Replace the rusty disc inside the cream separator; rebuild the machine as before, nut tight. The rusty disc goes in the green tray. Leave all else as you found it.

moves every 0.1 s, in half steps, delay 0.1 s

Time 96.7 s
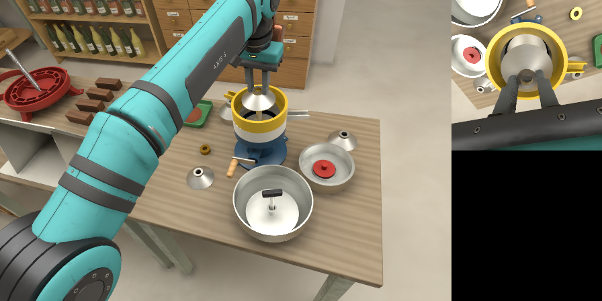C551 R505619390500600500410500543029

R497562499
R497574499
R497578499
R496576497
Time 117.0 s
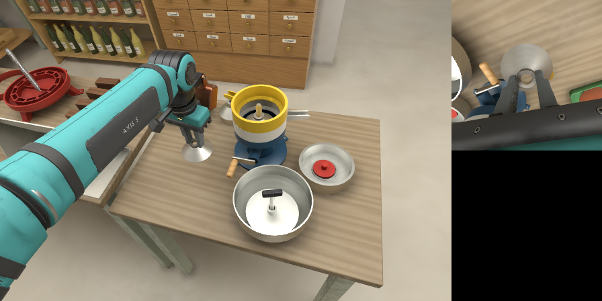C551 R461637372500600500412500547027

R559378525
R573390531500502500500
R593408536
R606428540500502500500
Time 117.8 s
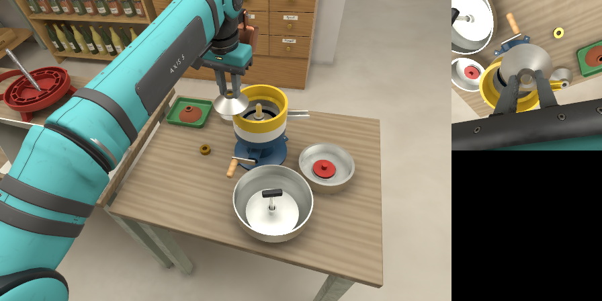C551 R495614386500600500413500549027

R583526534
R557522523
R529512511502500499500
hold
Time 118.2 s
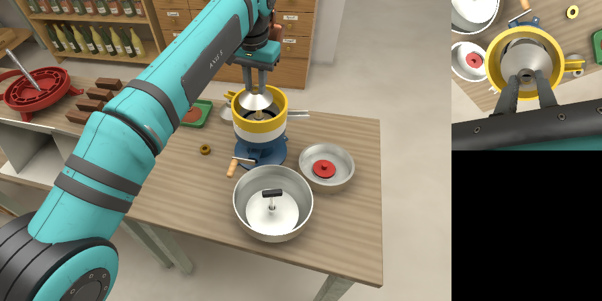C551 R504617390500600500413500550027

hold
hold
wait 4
R495496499
hold
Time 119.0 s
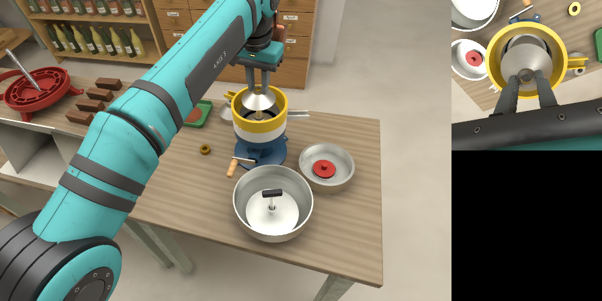C551 R505617390500600500413500549027

hold
hold
R499498498
hold
R499506498
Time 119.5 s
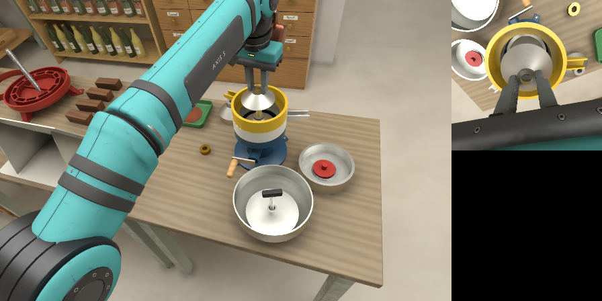C551 R505618390500600500413500549027

R499518498
R499540498
R500560500
R499574498
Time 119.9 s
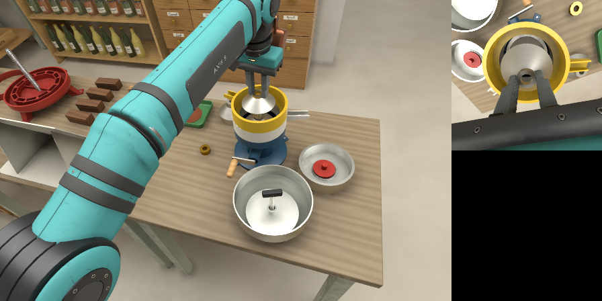C551 R505623390500600500413500549027

R497578499
R496570498
R496554498
R499534498
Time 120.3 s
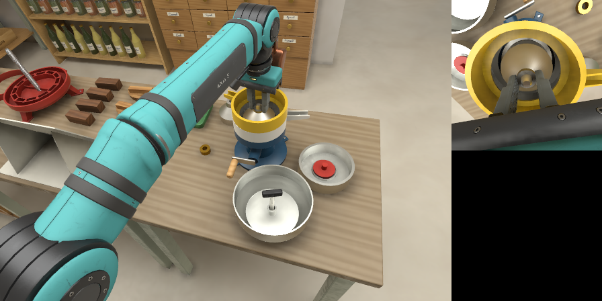C551 R505636390500600500413500549027

R499516498
hold
hold
R497498499500500500519
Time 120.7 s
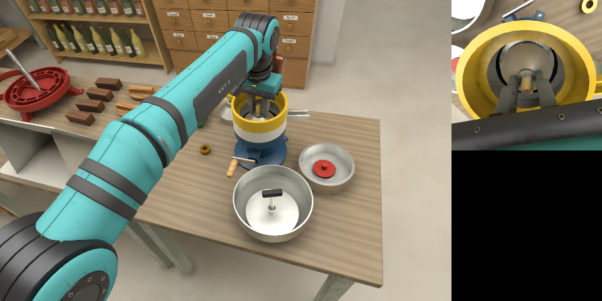C551 R505638390500600500413500549027

hold
hold
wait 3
R498482497
R499464498
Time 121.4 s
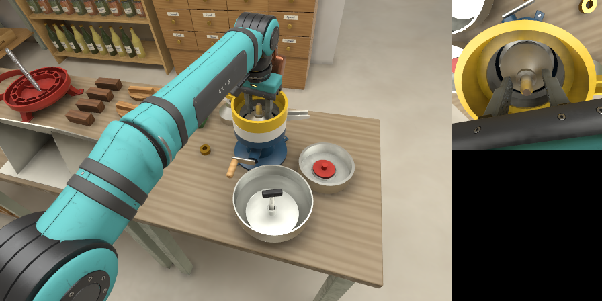C551 R505638390500600500413500549046

R499434498
R496412505
R487400526
R478404554500502500510
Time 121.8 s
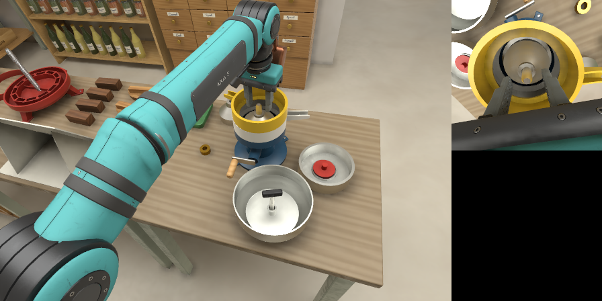C551 R505628390500600500413500550046

R466434591
R456468613498506501500
R448510622498508501500
R445542620500512500500
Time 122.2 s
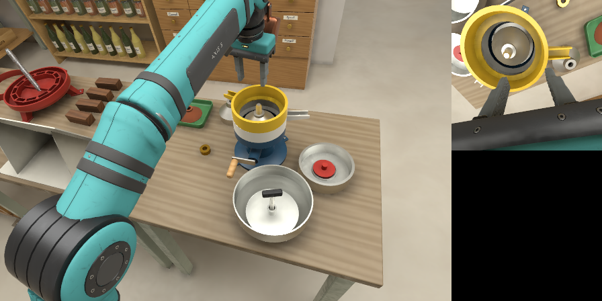C551 R500618405500600500414500551056

R444570609500514500500
R444590595502514499500
R450608576500514500500
R453616562500514500500
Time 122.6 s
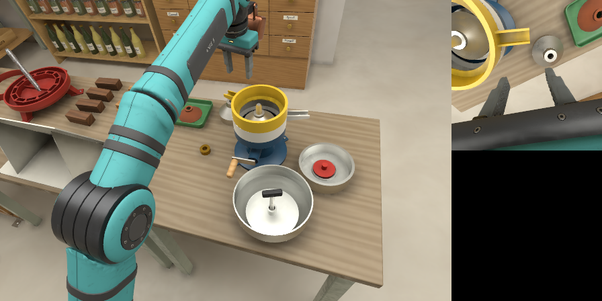C551 R490632425500600499419501559056

R461620548501514502500
R467616540503512500500
R478594527
R485564517500506500500
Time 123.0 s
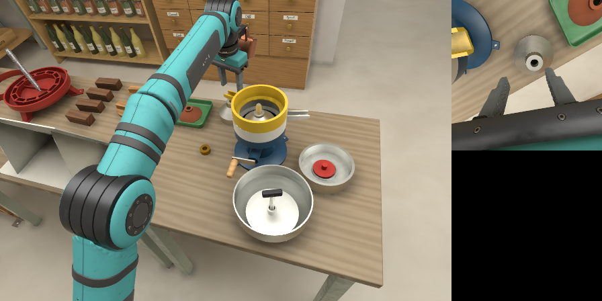C551 R485650432500600500423500564056

R492532506
hold
R497502500
hold
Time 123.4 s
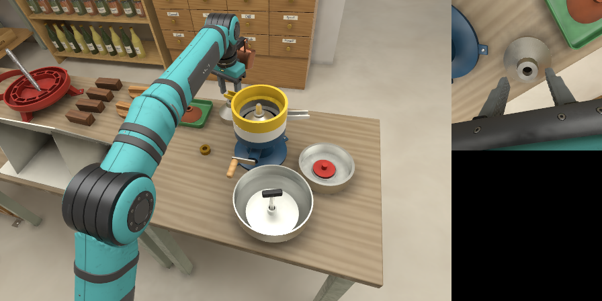C551 R484656434500600499424500565056

hold
R499514498
R497530500
R497544500
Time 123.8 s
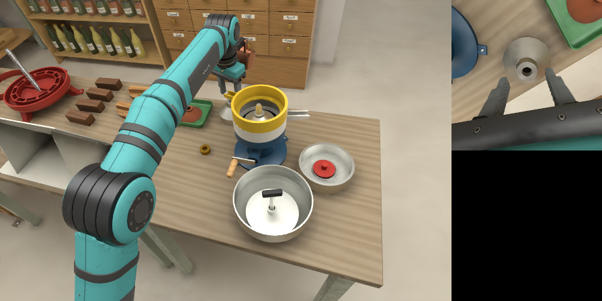C551 R484658434500600499424500565056

R497544500
R499530498502500499500
hold
hold
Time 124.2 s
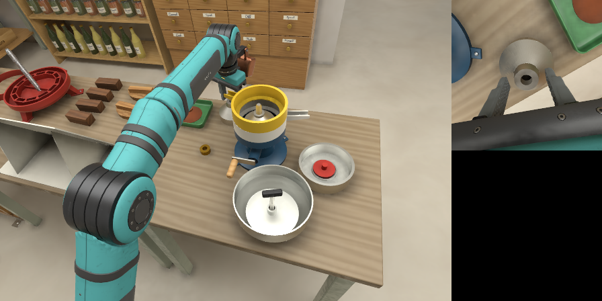C551 R484665434500600500424500565056

hold
R499498498500500500460
R499498498500500500460
R499496498500500500460
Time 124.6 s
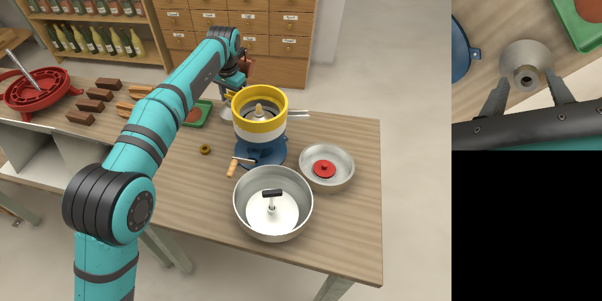C551 R484665434500600500424500565041

R499496498500500500490
R499494498500500500490
R499482498500498500490
R499462498
R497428500500490500500
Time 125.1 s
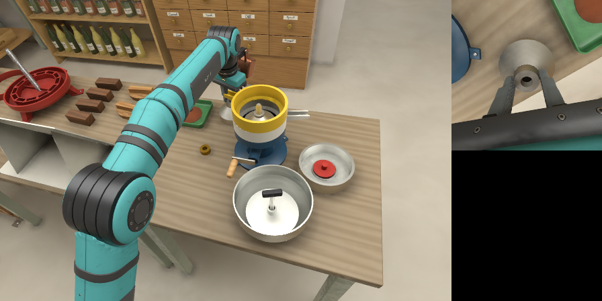C551 R484664434500600500424500565038

R494396500500482500500
R491372502500474500500
R490360503500468500500
R490354503500464500500
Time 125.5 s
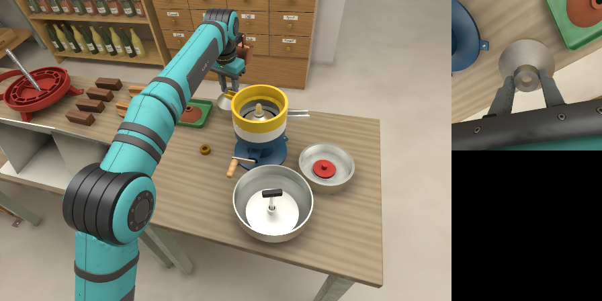C551 R483648434500600500418500557038

R492354498500462500500
R503354485500460500500
R516360470500458500500
R538378447500458500500
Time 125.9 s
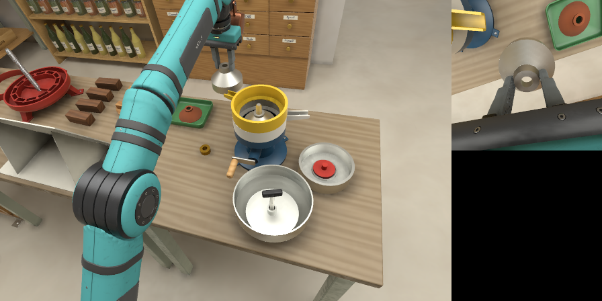C551 R483623434500600500407500536038

R553398424500458500500
R566422402500460500500
R569442386500462500500
R566464378500464500500
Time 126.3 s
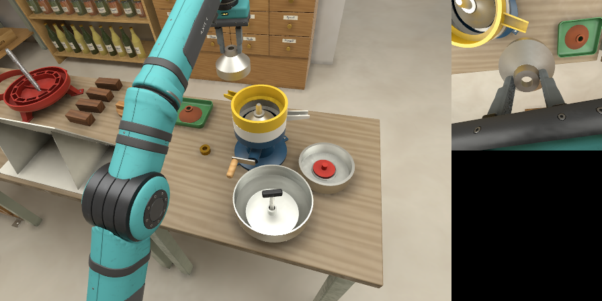C551 R492607421500600500401500513038

R559480371500466500500
R548498372500474500500
R536512380500484498500
R522522407500492498500
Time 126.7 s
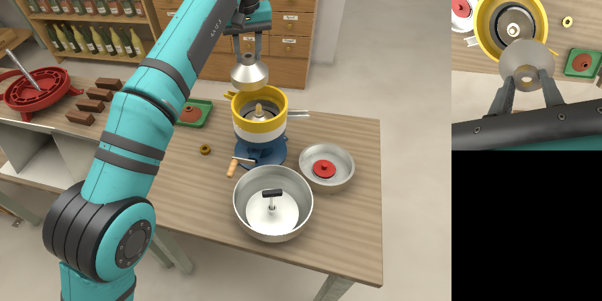C551 R502605400499600500400499494038

R512522435
R504516466
hold
hold
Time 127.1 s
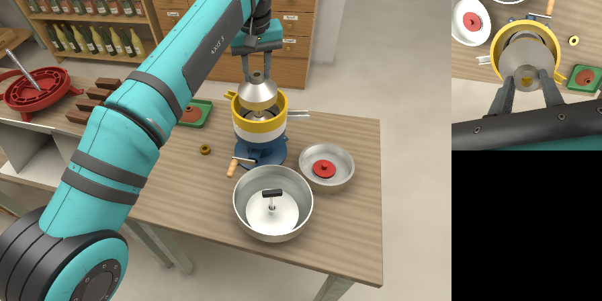C551 R505609390500600500400500492038

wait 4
R498494498
hold
hold
hold
R496508498
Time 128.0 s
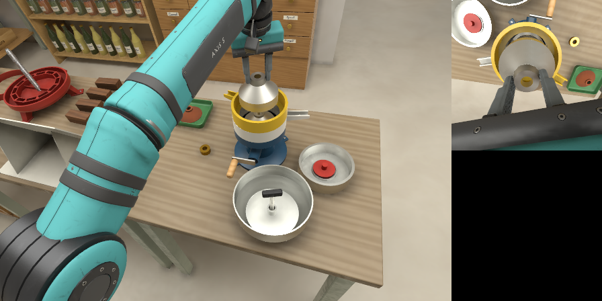C551 R505609390500600500400500492038

R496524498
R496546498
R498564498
R498574498
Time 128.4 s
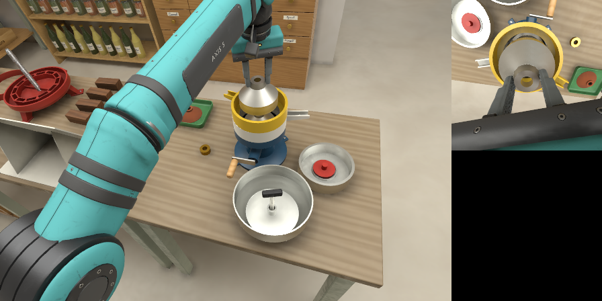C551 R505614390500600500400500492038

R498578498
R496576498
R496570498
R498556498
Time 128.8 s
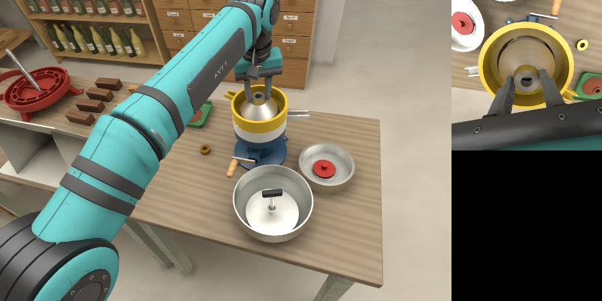C551 R505628390500600500400500492038

R498540498
R498520498
hold
hold
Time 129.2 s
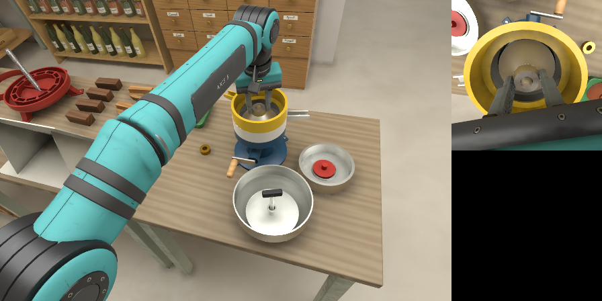C551 R505635390500600500400500492038

hold
R498498498500500500518
hold
hold
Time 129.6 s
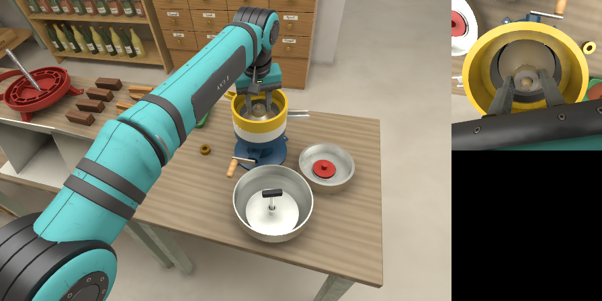C551 R505635390500600500400500492056

hold
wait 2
R498482498
R496464500
R494434500500498500500
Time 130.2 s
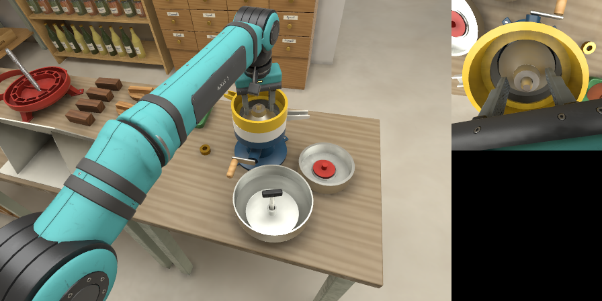C551 R505634390500600500400500492056

R486412501500494500500
R456406500500486500500
R421414503500478500494
R387444506500470500500
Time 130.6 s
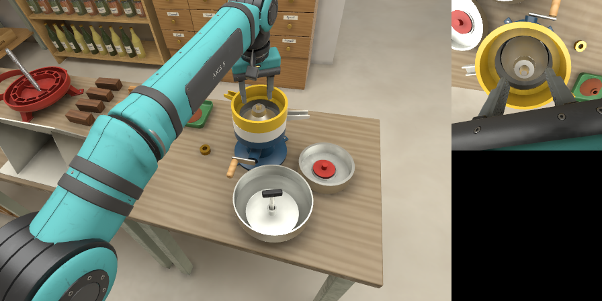C551 R501621390500600500401500488056

R370476507500466500500
R368520507500462500500
R377554505500460500500
R396584504502460501500
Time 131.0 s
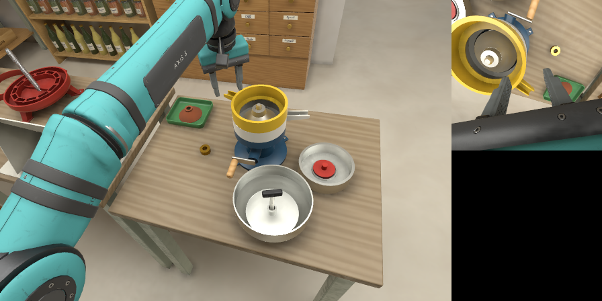C551 R480618391501600500405500468050

R413604504501460503500
R432618505501460503500
R448628505500460500500
R460634504500462500500
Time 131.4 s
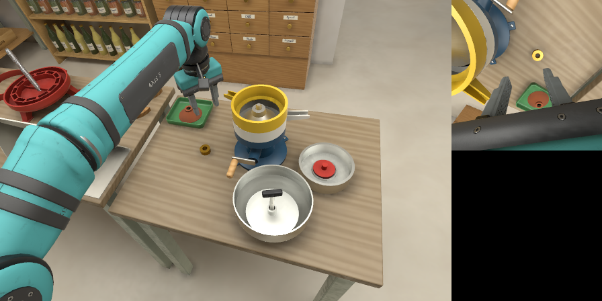C551 R466636392500600500416500446050

R468634505500464500500
R474630505500466500500
R476620506500470500500
R482594505501478501500
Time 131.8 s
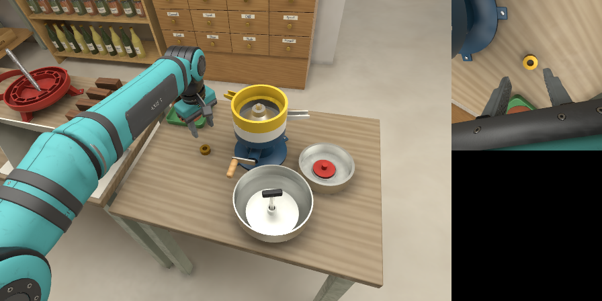C551 R461659394500600500429500430050

R487564504501486501500
R493534501
hold
hold
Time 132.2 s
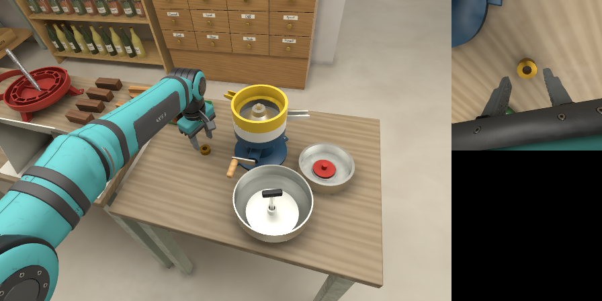C551 R459670394500600500435500424050

hold
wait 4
R502498499
hold
hold
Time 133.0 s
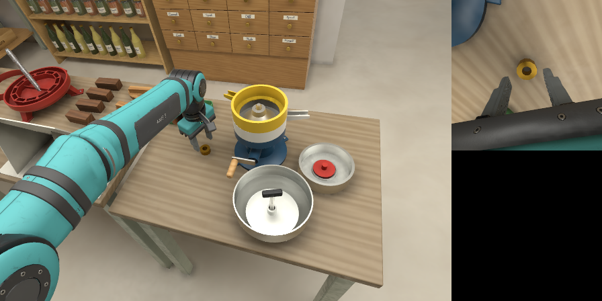C551 R459671395500600500435500424050

hold
R499516498
R499534498
R499548498
R499548498
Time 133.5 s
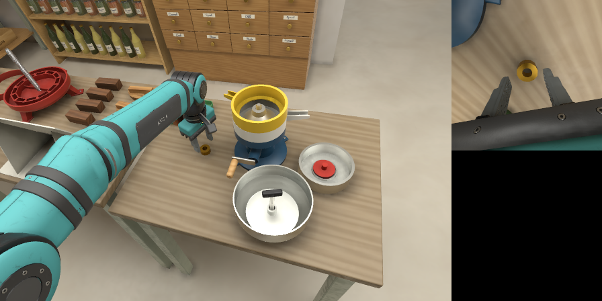C551 R459675395500600500435500424050

R499532498
hold
hold
hold
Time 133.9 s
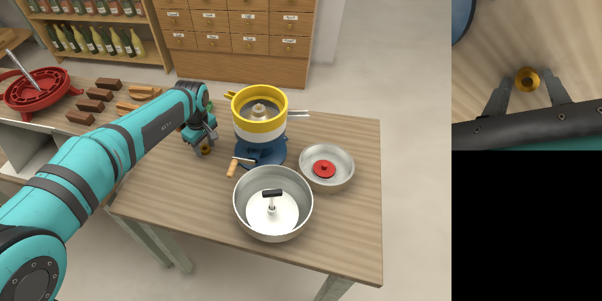C551 R459680394500600500435500424050

R499498498500500500460
R499498498500500500460
R499498498500500500460
R499496498500500500490
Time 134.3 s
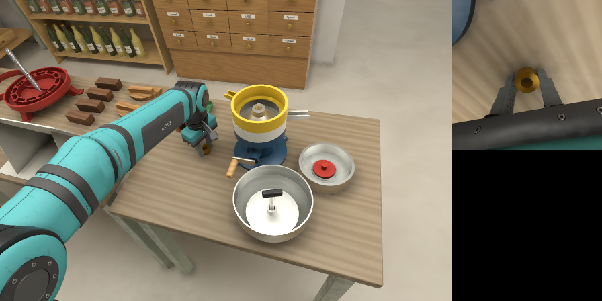C551 R459680394500600500435500424034

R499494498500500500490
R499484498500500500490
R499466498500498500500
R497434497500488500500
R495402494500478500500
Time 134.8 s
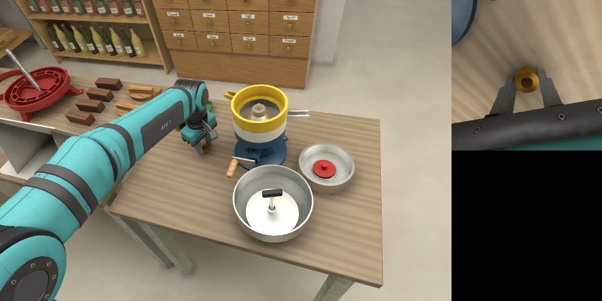C551 R459677395500600500435500424034

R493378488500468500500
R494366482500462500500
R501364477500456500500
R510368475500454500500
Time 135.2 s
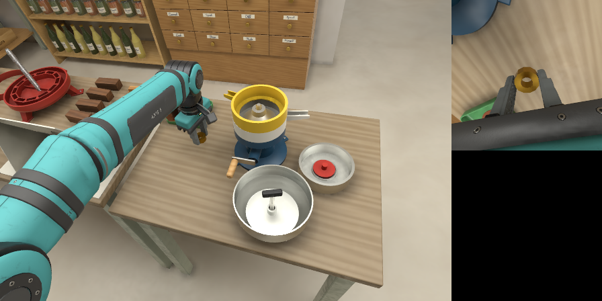C551 R458657393500600500451500413034

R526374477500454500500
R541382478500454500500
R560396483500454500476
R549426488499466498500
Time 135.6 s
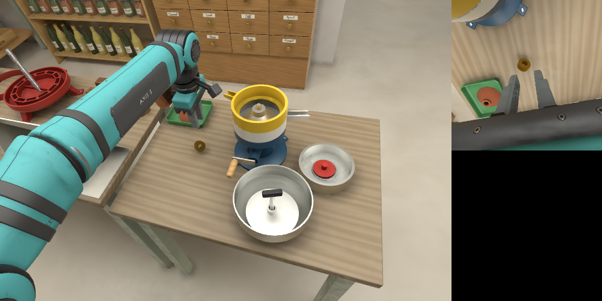C551 R463637389500600500476500403022

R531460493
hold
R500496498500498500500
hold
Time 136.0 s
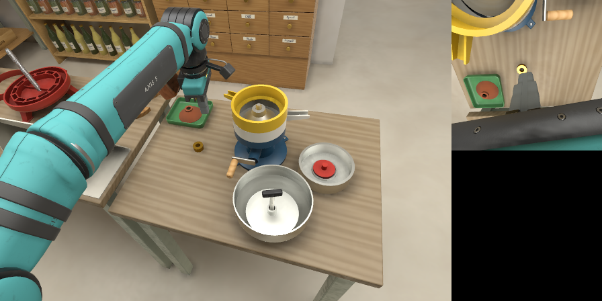C551 R468630388500600500488500401000

hold
R498498498500500500540
R492504503500500500540
R483516506500500500540
